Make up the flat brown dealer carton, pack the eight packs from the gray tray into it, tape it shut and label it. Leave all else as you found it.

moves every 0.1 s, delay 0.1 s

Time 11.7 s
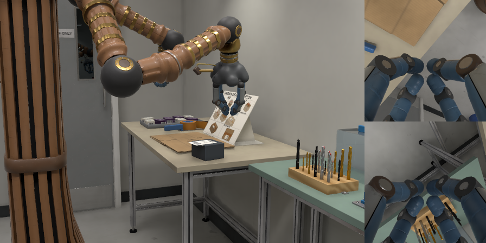C509 R542546585507594532582477552014t500483679i516500678m500517679r484500679e460514501 L469538801490600501519503402014t500517679i517500679m500483679r483500679e488483699

L489503492500509509500e497509488
L489502491500510509500e496509486
L488502491500511510500e495510486
L487501491500511511500e494512485
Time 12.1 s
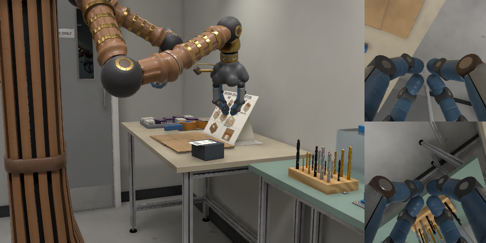C509 R542546585507594532582477552014t500483679i516500678m500517679r484500679e460514501 L464539798478597504504505400014t500517679i517500679m500483679r483500679e486487693

L485500492499512512500e494512485
L485498492499513513500e493512484
L485497492499514514500e492513482
L485495492499514515500e491514482
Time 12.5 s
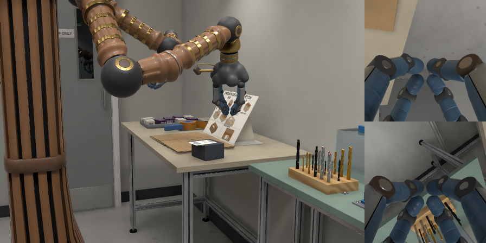C509 R542546585507594532582477551014t500483679i516500678m500517679r484500679e460514501 L458539794462592509485504401014t500517679i517500679m500483679r483500679e483492686

L484493492498514516500e489515482
L484490493498515517500e488515481
L484488494498516518500e487515481
L485486494498516519500e486516481
